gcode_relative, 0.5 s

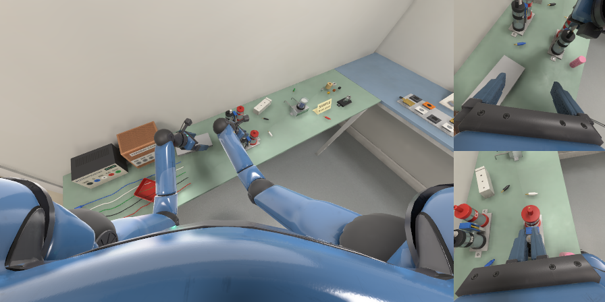R 619 -91 136, 39 -55 -74, -82 -57 0, 13. L 548 152 158, 45 -45 -77, -71 -71 0, 94. Base. Camera 98 1 832, 51 1 -86, 2 -100 0

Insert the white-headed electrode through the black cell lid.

T1 G91 G1 X0.2 Y-0.2 Z-14.5 A0.0 B0.0 C0.0 S27.7
